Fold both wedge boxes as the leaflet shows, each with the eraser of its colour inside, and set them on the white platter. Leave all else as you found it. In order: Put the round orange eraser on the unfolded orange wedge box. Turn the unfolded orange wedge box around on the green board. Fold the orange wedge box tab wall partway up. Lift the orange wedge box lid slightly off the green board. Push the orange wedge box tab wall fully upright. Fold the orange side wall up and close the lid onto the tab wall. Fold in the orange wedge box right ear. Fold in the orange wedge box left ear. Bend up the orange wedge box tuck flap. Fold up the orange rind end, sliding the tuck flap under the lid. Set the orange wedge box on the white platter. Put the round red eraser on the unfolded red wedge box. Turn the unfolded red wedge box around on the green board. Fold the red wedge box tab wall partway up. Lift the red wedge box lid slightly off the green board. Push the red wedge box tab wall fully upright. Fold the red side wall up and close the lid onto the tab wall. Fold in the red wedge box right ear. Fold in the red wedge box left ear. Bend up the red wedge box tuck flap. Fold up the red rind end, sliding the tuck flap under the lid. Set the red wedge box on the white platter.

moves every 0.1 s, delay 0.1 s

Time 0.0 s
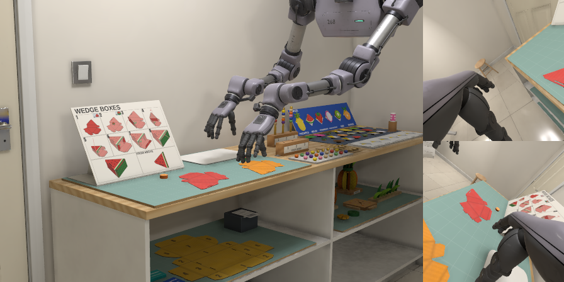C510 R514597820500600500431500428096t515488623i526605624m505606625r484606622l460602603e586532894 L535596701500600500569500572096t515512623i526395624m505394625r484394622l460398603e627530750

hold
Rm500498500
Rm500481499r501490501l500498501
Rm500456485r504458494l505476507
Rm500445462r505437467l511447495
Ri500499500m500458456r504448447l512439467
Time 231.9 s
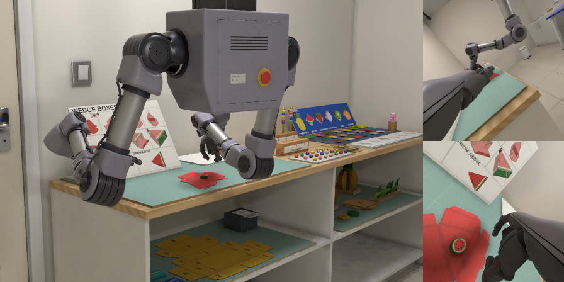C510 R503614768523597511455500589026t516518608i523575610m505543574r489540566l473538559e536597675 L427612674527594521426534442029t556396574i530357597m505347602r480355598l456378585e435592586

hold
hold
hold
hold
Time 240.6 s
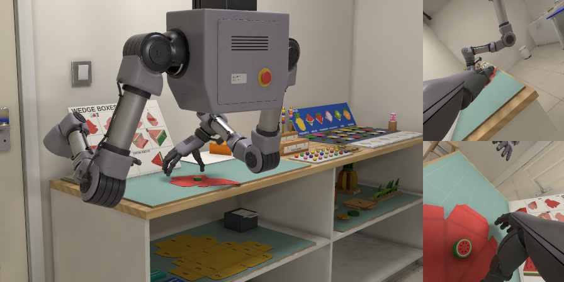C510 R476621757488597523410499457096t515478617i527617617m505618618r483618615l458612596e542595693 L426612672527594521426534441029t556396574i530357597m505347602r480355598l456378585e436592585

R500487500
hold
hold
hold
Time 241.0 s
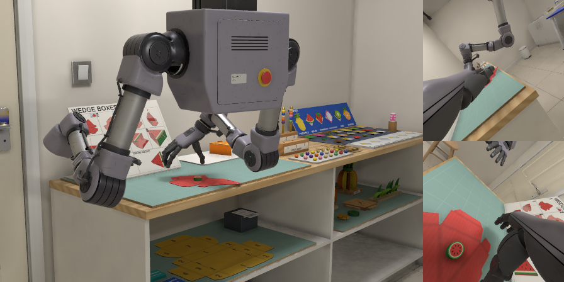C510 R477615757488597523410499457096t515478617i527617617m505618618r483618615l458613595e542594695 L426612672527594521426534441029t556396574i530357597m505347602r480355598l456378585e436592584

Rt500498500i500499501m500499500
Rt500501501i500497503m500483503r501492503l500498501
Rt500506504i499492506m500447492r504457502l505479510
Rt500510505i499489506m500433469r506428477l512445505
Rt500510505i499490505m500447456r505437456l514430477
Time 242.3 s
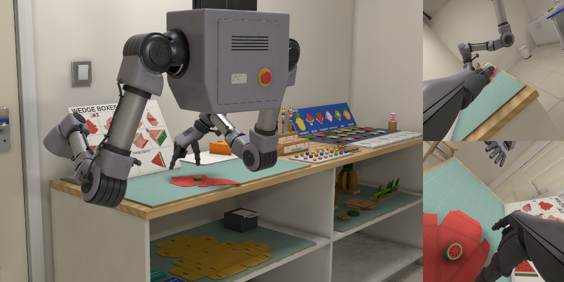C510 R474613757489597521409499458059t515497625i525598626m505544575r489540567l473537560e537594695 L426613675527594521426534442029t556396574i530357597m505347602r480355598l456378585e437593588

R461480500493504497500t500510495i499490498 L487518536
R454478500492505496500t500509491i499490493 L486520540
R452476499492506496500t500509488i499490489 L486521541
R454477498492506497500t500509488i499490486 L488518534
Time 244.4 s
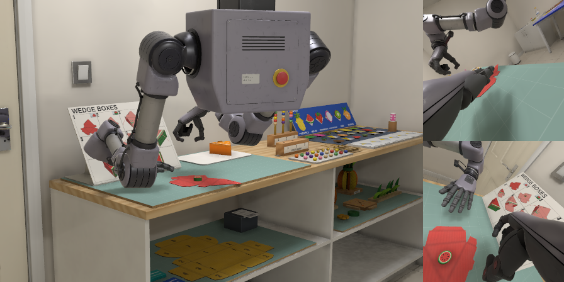C510 R482596767500600500400500494023t516520608i523573610m505544575r489540566l473537560e529575701 L449625716531594515415534460029t556396574i530357597m505347602r480355598l456378585e450593633

hold
hold
hold
hold
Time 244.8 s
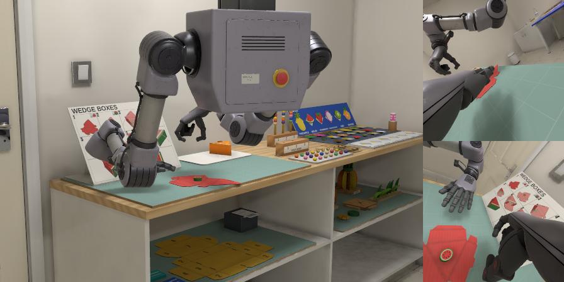C510 R482596767500600500400500494023t516520608i523573610m505544575r489540566l473537560e530575701 L448625717531594515415534460029t556396574i530357597m505347602r480355598l456378585e451593633

hold
hold
R500510501 L506504504
R500521503 L514508509499501499500
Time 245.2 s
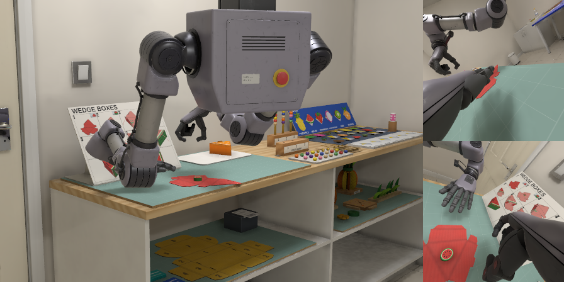C510 R482596767500600500400500494023t516520608i523573610m505544575r489540566l473537560e530575701 L449626717531594515415534460029t556396574i530357597m505347602r480355598l456378585e451593633

R501531505 L521512515499502499500
R501536506 L525515519498503498500
R501539506 L526516519498503498500
R500540506 L526516519499503499500
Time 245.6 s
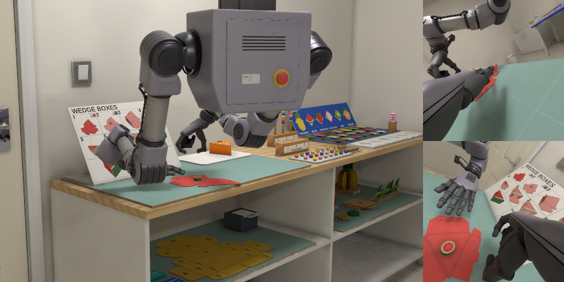C510 R482609769500600500400500494023t516520608i523573610m505544575r489540566l473537560e533577700 L458631723534593511415535462029t556396574i530357597m505347602r480355598l456378585e457592640

R500534505 L522515515499502499500
R500527505 L516513511
R499521506 L508512507
R498516506 L504512503
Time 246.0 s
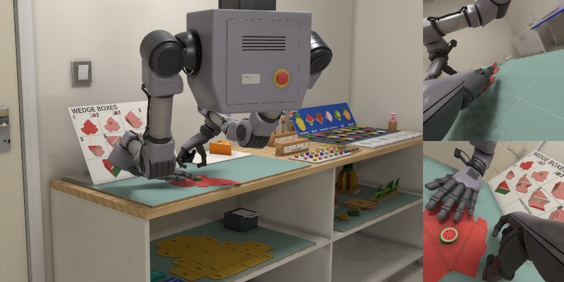C510 R482623771500600500400500494023t516520608i523573610m505544575r489540566l473537560e535577701 L466637729535593509414536463029t556396574i530357597m505347602r480355598l456378585e463590648

R499508504 L501510501
L500509500
L500508500500500501500m500501501
L500508500m500501502
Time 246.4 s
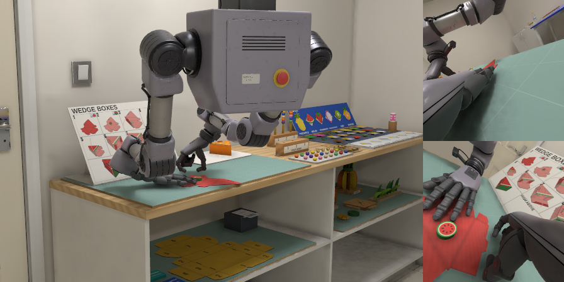C510 R482626772500600500400500494023t516520608i523573610m505544575r489540566l473537560e535577703 L466641730535593510414537464030t556396574i530356596m505345599r480353595l456377585e463589650

R500500500500501500500 L500507499m500501502l501503503
L500506499m500502503r500503504l501503503
Lm500504504r500504505l501502502
Li500502503m500504505l500501500
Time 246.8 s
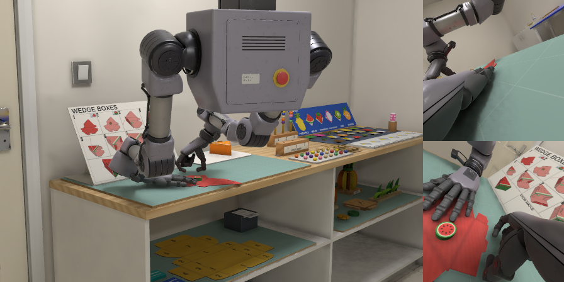C510 R482626772500600500400500495023t516520608i523573610m505544575r489540566l473537560e535577703 L466642730536593511414538465032t556396574i531355595m505344599r480353595l456377584e462589650

Lm500505506r501505505l500501501
R500504499 Li500503504r501505506
R500508498 Lm500505507
R500508497 Li499504504m500506507r501506506
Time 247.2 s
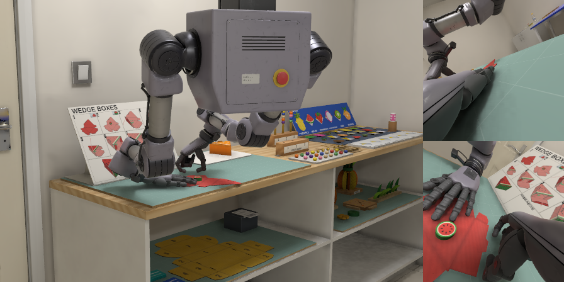C510 R482627772500600500400500495023t516520608i523573610m505544575r489540566l473537560e535577703 L466642730536592511415538465031t556396574i530355595m505344599r480353595l456377584e462589650

R500506496 Lm500505506l500502502
R501503494 Lm500504505r501506507
R502501493 Li500503504m500505505
R501500495500500501500 Ll500502502
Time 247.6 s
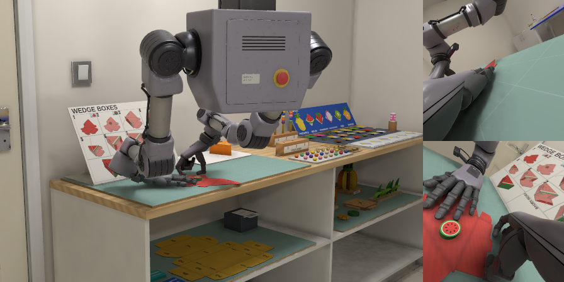C510 R482629770500600500400500495023t515521608i523573610m505544575r489540566l473537560e536578701 L466642730537592512415538465031t556396574i530356596m505345600r480354596l456378585e462589650

Lr501506507
Lm500507507l501502503
Rt502501500i500498500 Li500503503
Rt501505500i499495500 Lm500507508
Rt501508500i499492500 Ll500501501
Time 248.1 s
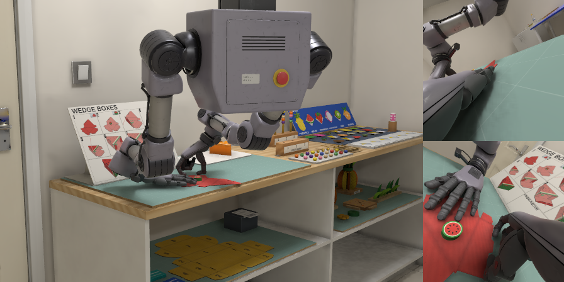C510 R482629770499600500400499495022t514521608i523572610m505544575r489540566l473537560e536579700 L466641730537592512415539465030t556396574i530357597m505346601r480355597l456379586e462589650

Rt501511500i499489500 Li500503503m500507508
Ri500494499 Lr501506506
Rt501494500i500494499
Rt501495499i500497498m500500499r500500499l500500499
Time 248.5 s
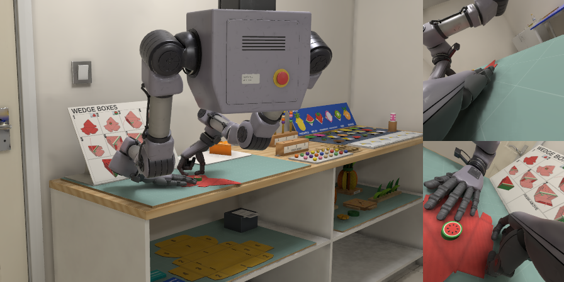C510 R482629770499600500400499495012t514528609i523565611m505544575r489540566l473537560e536579700 L467641730537592512415539465030t556396574i530357597m505346601r480355597l456379586e462589650

Rt501498498i499495497m500500497r500500497l500500498 Lr501506506
Rt501503498i500494496l500500497 Ll500500501
Ri500495497m500500497r500500497 Lm500508508l500499500
Rt501504499i500493497m500500497r500500497l500500497
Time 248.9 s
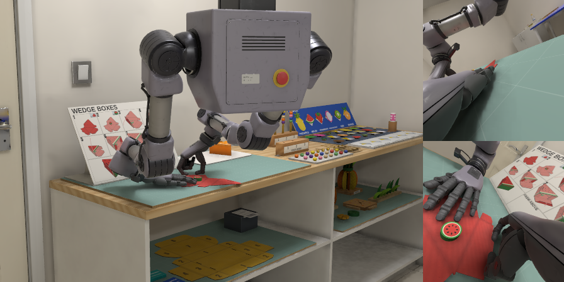C510 R482629770499600500400499495014t515525608i522564609m505544572r489540564l473538558e536579700 L466641730537592512415539465030t556396574i530357597m505346601r480355597l456378586e462589650

Rm500500497r500500497 Lr501507507l501503503
Rm500500497r500500497l500500498 Ll501503503
Rm500500497r500500497l500500498 Lm500508508r501507507l500500499
Rm500500497l500501498 Li500502503r501507507l500499497
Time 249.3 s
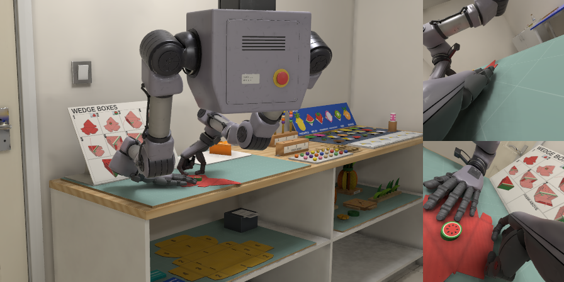C510 R482629770499600500400499495013t515526608i522564610m505544568r489540559l473538555e536579700 L467641731537592512415539466029t556396574i530358597m505347602r480356598l456380588e462589650

Rm500500497r500501498l500501498 Lm500507508r501506506l500498497
R501497498499500499500 L498508497l500498497
R501494498497500499500m500500497r500501498l500501498 L496508497496500503500i500502502l500499496
R501492497496500499500 Li500503503r501506507
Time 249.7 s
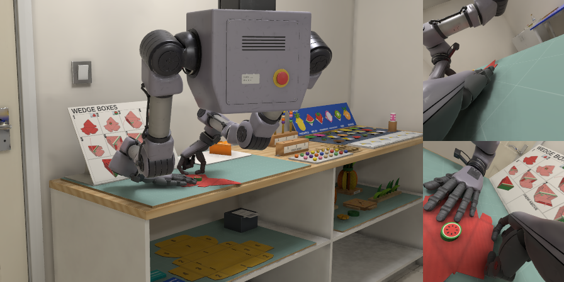C510 R482628770500600499400500495013t515526608i522564610m505544565r488541558l473538553e536578700 L466641731537592512415539466030t556396574i530357597m505346602r480356597l456379587e462589650

R501492497496500499500 Lm500507508l500502500
R501492496496500499500m500501499r500502499l500501499 Li500502503r501507508l500501500
R501492496496499499500t500502499i499494498r500501500 Li500503503m500509509l500500502
R501493495496499499500t500501500i500498500m500500501 Li500502502l500499500
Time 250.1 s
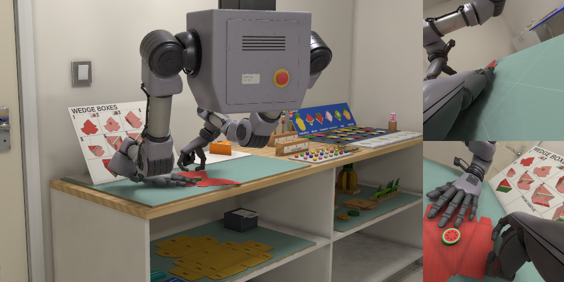C510 R482624769501600494400501495013t515526608i522564610m505545563r488542556l472540551e535577702 L466641731537592511414539466030t556396574i530356597m505345601r480355597l456379585e462589651

R501494496497500500500t500499500i500501500m500499501r500499501l500499501 Ll500500501
R500498502500500500500r500499500 Li499503503m500508508r501508508
R498502509503500501500t500497500i500505500m500499503r500499502l500499503 Lm500509509l500501501
R497506511505500501500t500494501i501507500m500500506r500499505l500499505
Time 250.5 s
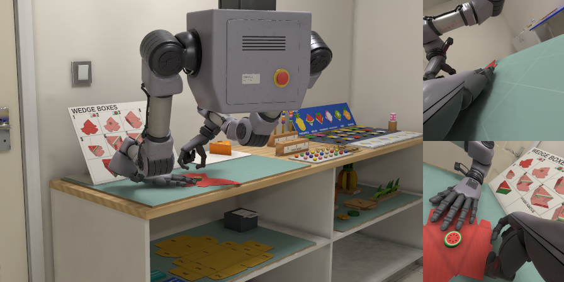C510 R482623770502600493400501495014t515525608i523565610m505544564r488541557l473539552e535576704 L466641731537592511414539466030t556396574i530357597m505346601r480355597l456378585e462589651

R498510508506500501500t500496501m500499507r500498506 Ll500501501
R499513503505500501500t500498500m500500506r500499506l500499505 Lr501508508l500501502
R499513499503500501500m500500505r500500505 Lm500509509
R500509496i500501500 Ll500500501
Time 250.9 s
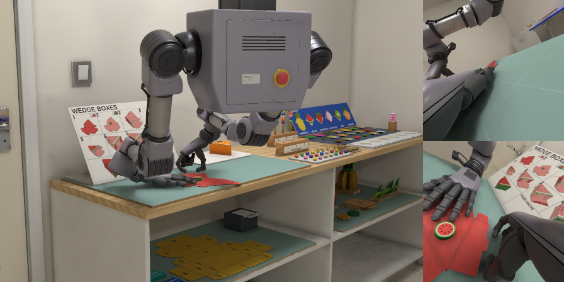C510 R482627772500600499400500495021t515521608i523571610m505543572r489540564l473538558e535576703 L466641731537592512414539466029t556396574i530357597m505346601r480355597l456379586e462589651

R500503494l500500501 Ll500499500
R501500493 Ll500499499
R501500492
R500498494498500500500
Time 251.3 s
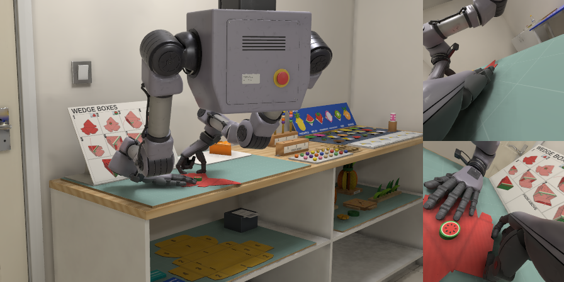C510 R482628770500600500400500495021t515521608i523572610m505543574r489540566l473538559e536578701 L466641731537592512414539466029t556396574i530357597m505346601r480355597l456378586e462589651

R500495495495500499500 Lr501508509l500498498
R500495495494500499500t502500501
R500495495495500499500
R500495494495500499500t503500501 Lm500509510r501507508
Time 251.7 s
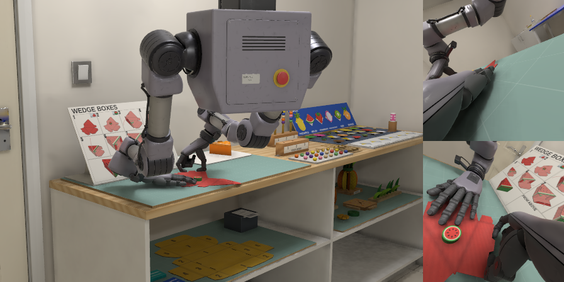C510 R482626769501600495400501495021t514522608i523572610m505543574r489540566l473538559e536577702 L466641731537592512414539467029t556396574i530357597m505346601r480355597l455376584e462589651

R500495493496500499500 Lr501507507l500501501
R501494492495500499500t503499500 Lr501506507
R501494490495500499500 Lm500509509r501507508
R502495488494500499500t503499500 Lm500510510r501506507l500501501
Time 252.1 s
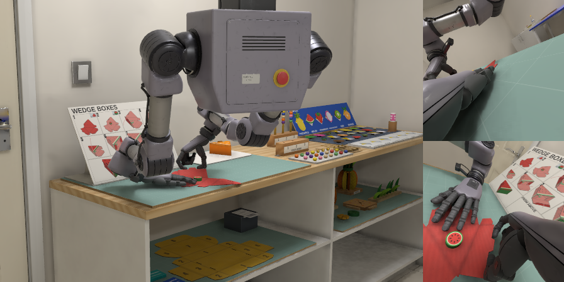C510 R483623767503599489400502495021t515521608i523572610m505543574r489540566l473538559e535576703 L466641731537592512414539466030t556396574i530357597m505346601r480355597l456377585e461589651

R502497486493500499500 Lr501508508
R503499485492500498500 Lm500509509r501508508
R503502483491500498500t503500501 Lr501507507
R502503482491500499500 Lm500510509r501507506
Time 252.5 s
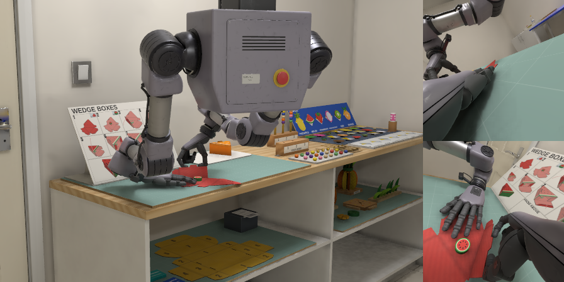C510 R484621762505598480400504494022t516521608i523572610m505543574r489540566l473538559e535576703 L466641731538592512414539467029t556396574i530357597m505346602r480355598l456378585e461589651

R502501485493500499500
R502501486494500499500 Lr501508507
R501501488495500499500t500500501 Lm500510510r501508508
R500500497499500500500 Lm500511511r501507507
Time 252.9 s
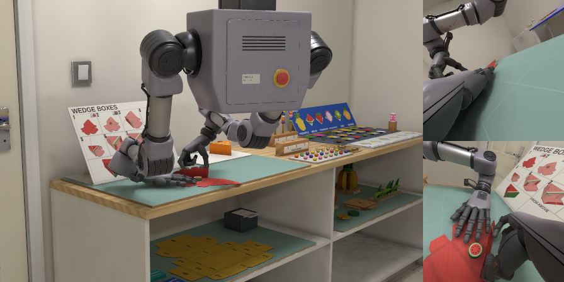C510 R485621756507595469400505494021t517521609i523572610m505543574r489540566l473538559e536578701 L466641731537592511414539466029t556396574i530357597m505347601r480356597l456378585e461589651

R498498509504500501500t499498500i500502500
R496495515507501501500t499493501i501505500 Lr501507508
R496491516508500502500t499490502i501507502
R499486513509498503500t499490502
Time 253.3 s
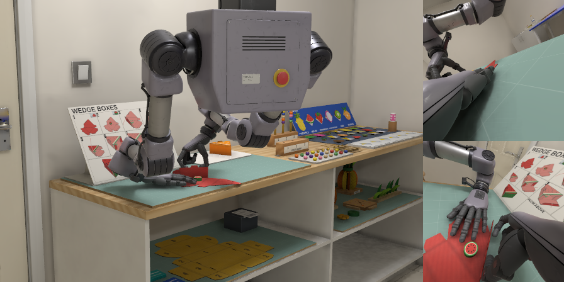C510 R484620760506597475400504495027t516517610i523575610m505543574r489540566l473538559e535577702 L466641731537592511414539466029t556396574i530357597m505347601r480355597l456378585e462589651

R506484510508496504500t499496501i500503502 Lr501508508
R517489501507492506500t499500500
R527495494506488509500t500502500 Lm500511511
R534499490506485510500t500502500 Lr501508508
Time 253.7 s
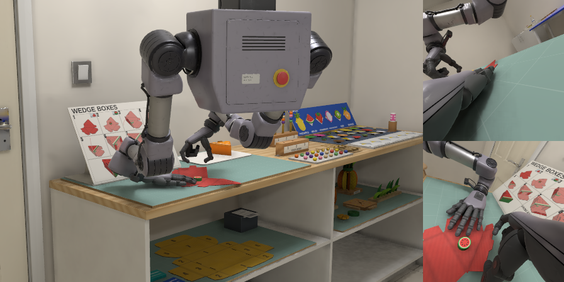C510 R488615764500599487401498486035t515512611i524579612m505543574r489540566l473538559e538578702 L466641731537592511414539466029t556396574i530357597m505347602r480355597l456378585e462589651

R534501489505484510500
R533505486505484509500 Lm500511511
R531510483504485507500 Li500502503
R524517481502488503500
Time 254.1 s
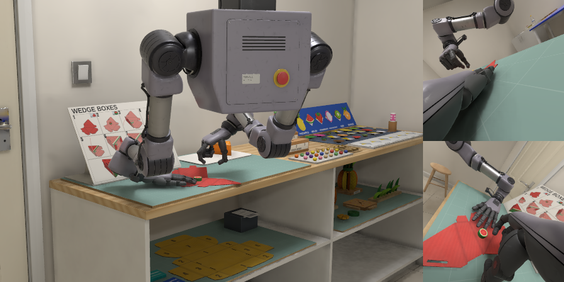C510 R502615759488599494408487463033t515513611i524579612m505543574r489540566l473538559e552585700 L466641731538592511414539466029t556396574i530357597m505347602r480355597l456378585e461589651

R516520482500492500500
R507519487500496500500 Li500501502
R503515494500498500500 Lm500511511
R500509498 Lr501508509
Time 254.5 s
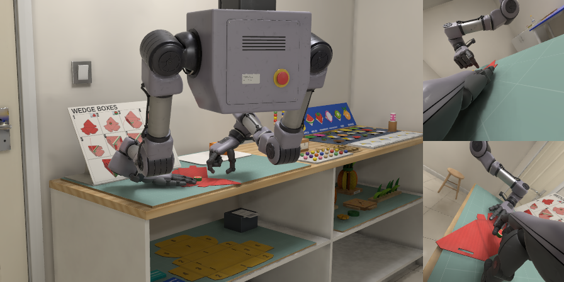C510 R508623753487599494412486454033t515513611i524579612m505543574r489540566l473538559e559589696 L466641731538592511414539466030t556396574i530357597m505347602r480355597l456378585e461589651

hold
Li499502502
Li500501501r501507508
Li500501502r501508508
Li499500500r501509509
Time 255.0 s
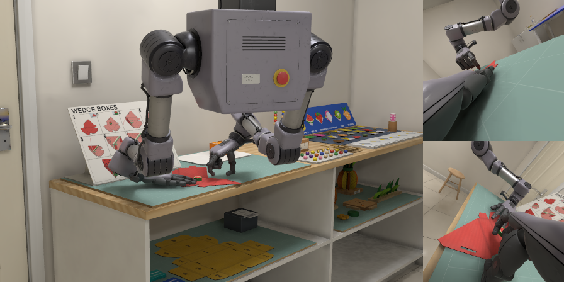C510 R508624753487599494413486454033t515513611i524579612m505543574r489540566l473538559e559589695 L466641731538592512414539466029t556396574i530357598m505347602r480355598l456378585e461589651

Lr501510510
R499500499 Li500499499r501508508
Li499500500
L498508497496499504500r501508507
L498507497i500500499r501507507
Lm500511511
